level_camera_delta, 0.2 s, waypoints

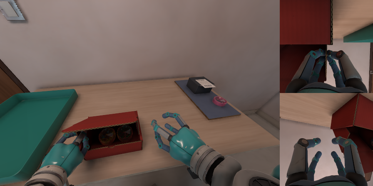R 71 269 177, -42 36 84, -81 -57 -16, 43, tips 0 -29 123, 28 0 123, 0 28 123, -28 0 123. L -201 310 162, -13 41 90, -66 64 -39, 3, tips 0 8 123, 8 0 123, 0 -8 123, -8 0 123. Base. Head -23 38. Camera 1199, 0 61 79, 100 0 0

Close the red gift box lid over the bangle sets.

R506492517505483495513t500492500i509500500m500509500r491500500 L500501500500500500497t500490494i488502493m499513492r511502494 B500500500
